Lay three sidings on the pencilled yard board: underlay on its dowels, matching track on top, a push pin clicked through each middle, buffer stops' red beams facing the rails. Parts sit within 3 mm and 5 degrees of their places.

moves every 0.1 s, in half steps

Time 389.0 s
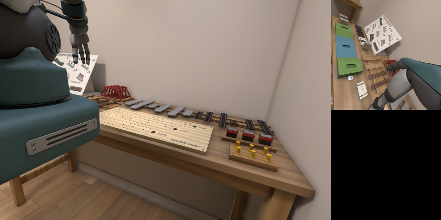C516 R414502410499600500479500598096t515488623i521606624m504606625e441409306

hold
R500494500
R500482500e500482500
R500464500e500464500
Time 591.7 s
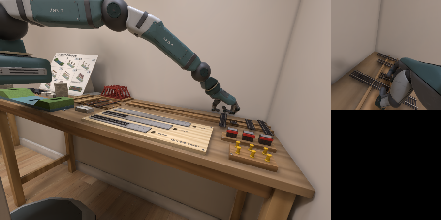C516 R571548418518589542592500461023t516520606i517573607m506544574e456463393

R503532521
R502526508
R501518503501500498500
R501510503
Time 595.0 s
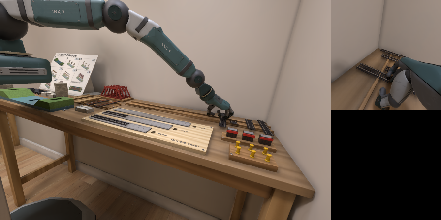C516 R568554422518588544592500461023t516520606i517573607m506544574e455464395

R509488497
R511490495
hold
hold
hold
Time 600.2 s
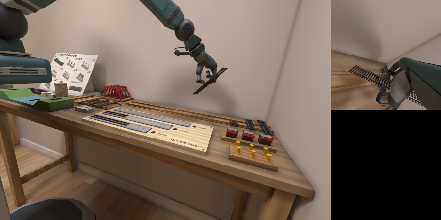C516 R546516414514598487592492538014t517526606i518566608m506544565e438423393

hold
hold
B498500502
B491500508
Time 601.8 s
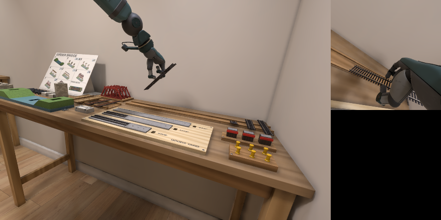C516 R490515424518598494568492573014t517526606i518566608m506544565e400423359

R500502500 B441497553
B448497546
B456498539
R501500502 B466498531
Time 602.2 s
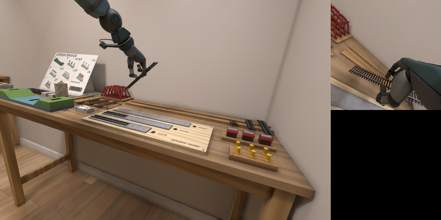C516 R471515421519598496557492582014t517526606i518566608m506544565e391423344

B476499521
B486499512
R503502501
hold
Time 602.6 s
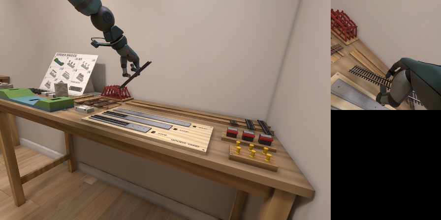C516 R466515418519598497554492584014t517526606i518566608m506544565e389423339

hold
hold
Ri501495497m500501500
hold
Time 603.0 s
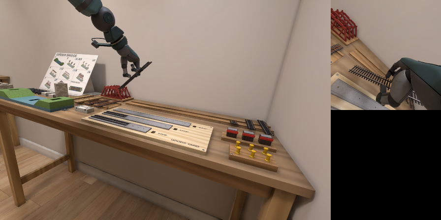C516 R466516419519598497554492584014t517526606i518566608m506544565e389423339

hold
hold
hold
R491514495497494497500 B500500500
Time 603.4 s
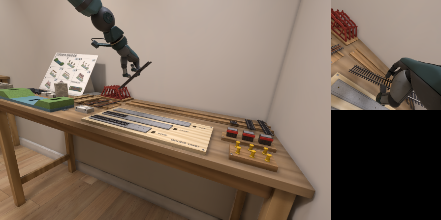C516 R466516419519598497554492584014t517526607i518566608m506545565e389423339

R484526491493488492500
R481532490490484491500
R482528492491484493500
R484526491493488492500
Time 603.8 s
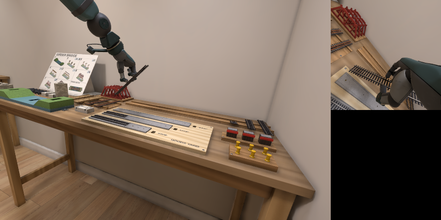C516 R463521417524597493545495589014t517526607i518566608m506545565e388423340

R486522492493490494500
R491512495
hold
R500500500500500500500
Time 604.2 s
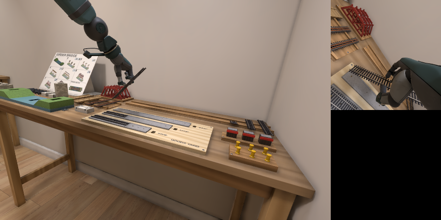C516 R461524416527596492541496591014t517526607i518566608m506545565e388423340

hold
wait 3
R509520501
R516542502500502500500
R517556504
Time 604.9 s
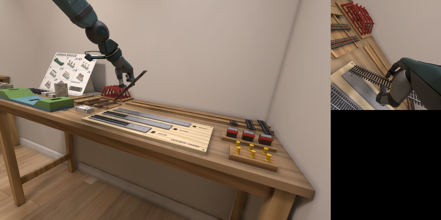C516 R462528416527596492541496591014t517526607i518566608m506545565e390426341

R514556503500502500500
R517550495
R524548490499502498500
R526548490499500496500
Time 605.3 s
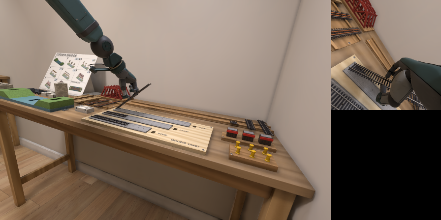C516 R466539416527596491542496591014t517526607i518566608m506545565e394434344

R522552489499500496500
R516548492
R512544493
R507534497
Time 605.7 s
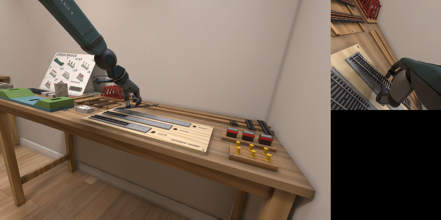C516 R470549414529595490542497590014t517526607i518566608m506545565e398441346

R504526499
R502516499
R502510499499500498500
Ri500496499
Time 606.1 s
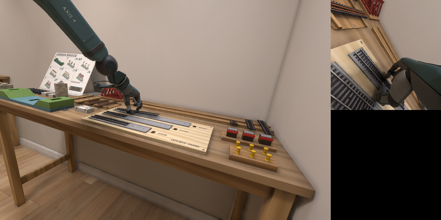C516 R471553414529595490542496590014t518526607i518566608m506545565e399444346

R500498500
hold
R498496501500500500500
hold
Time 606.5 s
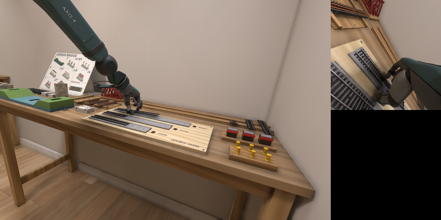C516 R471553414529595490542496591014t517526607i517566608m506545565e399444346

hold
R500500500
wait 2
R498500501
R496500501
R496502501
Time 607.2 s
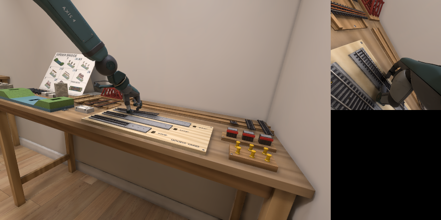C516 R471553414529595490542496591014t517526607i517566608m506545565e399444346

hold
R499504498
R500502500t500501499i501497499
Rt500501500i500499500
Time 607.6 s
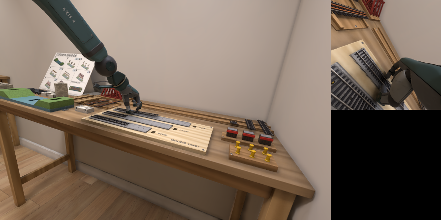C516 R470554414529595490542496591014t517526606i518566608m506545565e399444346

Rt500499500i500501500
Rt499496500i499503500
Rt499494500i499506499
Rt499496500i499506500m500499504
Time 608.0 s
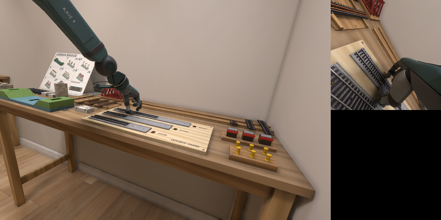C516 R470553414529595490542496591019t517523607i517569608m506545565e399444346

Rt500498500m500500506
Ri500502500m500500506
Rm500500505
hold
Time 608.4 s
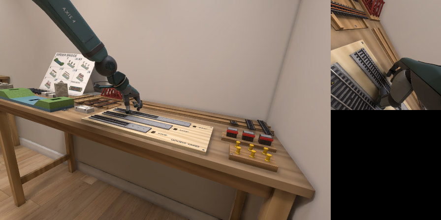C516 R470553414529595490542496591023t517521607i517573608m506544572e399444346

hold
R500486500m500500501
R500470500501502502500
R503456503504506505500
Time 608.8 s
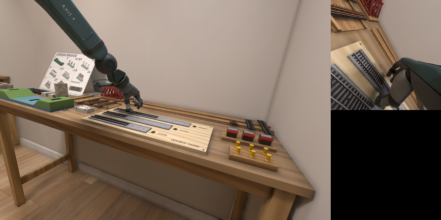C516 R470551414529595490543496590022t517521607i517573608m506544574e398442346

R509452505507512508500
R515458511511520511500
R518470512514524514500
R520478514515526516500
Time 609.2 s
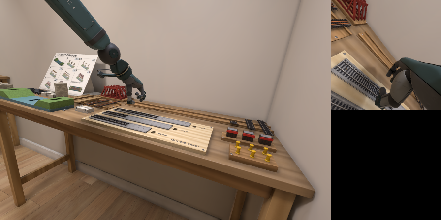C516 R473542416521598494554493584022t517521607i517573608m506544574e398439345

R521482515517526515500
R521482515517526515500
R520482514517526515500
R520480514517526515500
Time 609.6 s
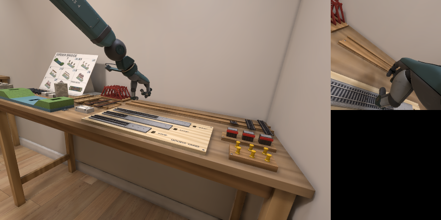C516 R476539420509600503569491571022t517521607i517573608m506544574e399441344

R520482514517526515500
R520482514515526516500
R520484514515526516500
R518482514517526515500
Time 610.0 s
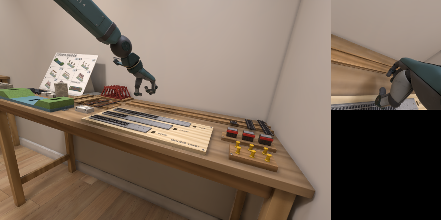C516 R480535423500599513582493556022t517521607i517573608m506544574e401444345

R518482514516526513500
R515484511513522512500
R512490508510518509500
R509492505507510506500
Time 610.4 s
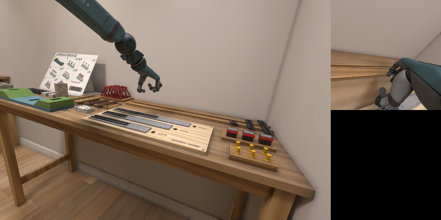C516 R483532426494597524591496542022t517521607i517573608m506544574e402446345

hold
hold
hold
B502500498
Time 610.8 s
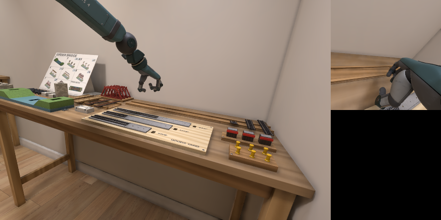C516 R484531426493597525592496540022t517521607i517573608m506544574e402447345

B508500492
B518500483
B529499474
R501502502 B538499466
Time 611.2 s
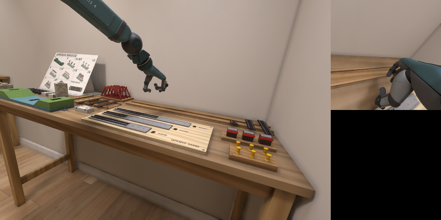C516 R492531426495597525594496535022t517521607i517573608m506544574e405447349

R502502499 B546498459
R502502499500500500500 B553498452
B560497445
B565497441
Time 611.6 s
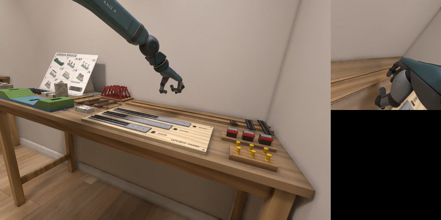C516 R512531425498597525598496521022t517521607i517573608m506544574e414447361

B569496437
R502500499 B571496435
B572496433
B572496434
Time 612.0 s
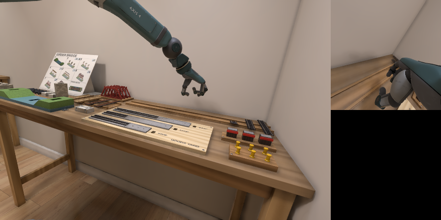C516 R537531421503597525600496502022t517521607i517573608m506544574e428447375

B571495435
B568496437
B563496443
R498498499 B558497448
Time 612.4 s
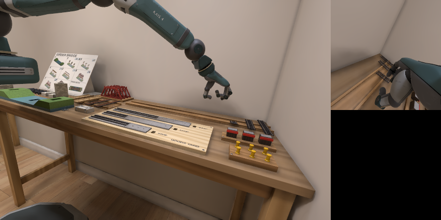C516 R560532411508597524599496484022t517521607i517573608m506544574e445447387

B551497454
B543498462
R500500500 B534498469
B526499478
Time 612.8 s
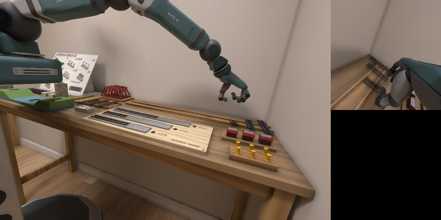C516 R573532404510597523596496474022t517521607i517573608m506544574e457447392

R497498501 B516499486
R498498503
hold
hold
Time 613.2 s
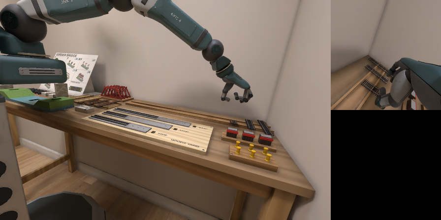C516 R575531404510597523596496473022t517521607i517573608m506544574e460447394

hold
hold
hold
hold
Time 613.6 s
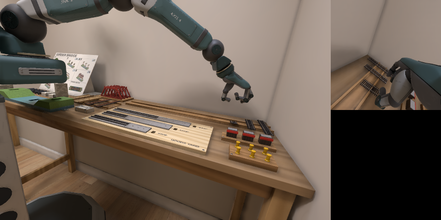C516 R575531404510597523596496472022t517521607i517573608m506544574e460447394

hold
R500502500 B500500500
R505516496504506500500
R511530492509512500500
R512534491511514501500
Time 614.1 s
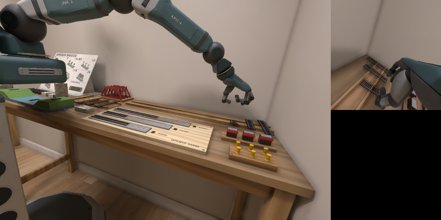C516 R576534403511596526595497468022t517521607i517573608m506544574e461450393

R510526494509512500500
R508522493509510500500
R508522493507510499500
R505516496
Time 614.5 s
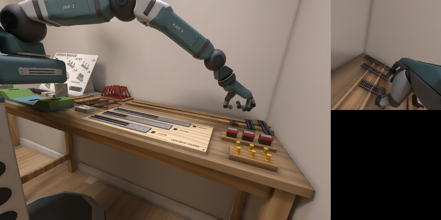C516 R578540402513594531592500461022t517521607i517573608m506544574e463455393

R501506498503502499500
hold
hold
R500498500500500500500
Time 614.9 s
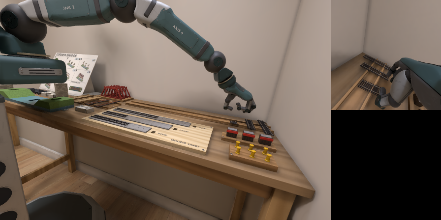C516 R578540402514594532592500460022t517521607i517573608m506544574e463456392

R500498500
hold
hold
R506518515
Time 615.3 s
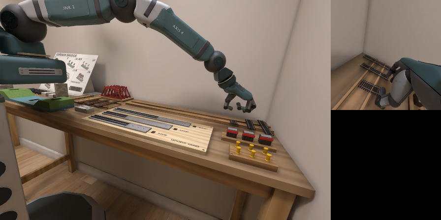C516 R578540402514594532592500460022t517521607i517573608m506544574e463455392

R511538529503498499500
R514550537
R514546537504498497500
R508540527
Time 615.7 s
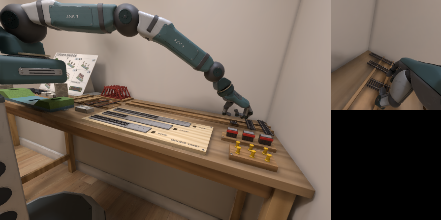C516 R581550409514593534592500461022t517521607i517573608m506544574e465466395

R504536514
R503528504
R502518501
R500512500
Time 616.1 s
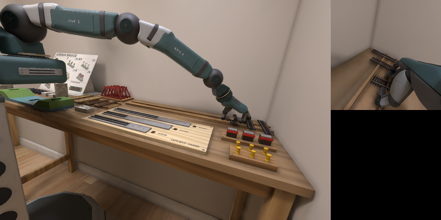C516 R581555410514593534592500461022t517521607i517573608m506544574e465472396

R500508500
hold
hold
Rt500505500i500495500
hold
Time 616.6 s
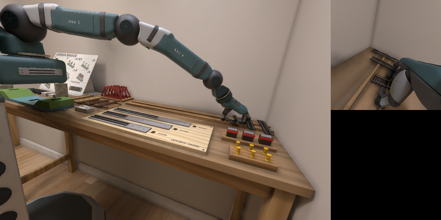C516 R581556410514593534592500461021t517521607i517572608m506544574e465473396

Ri500495500
Ri501495500
Rt501502500i501495500
Ri501495500
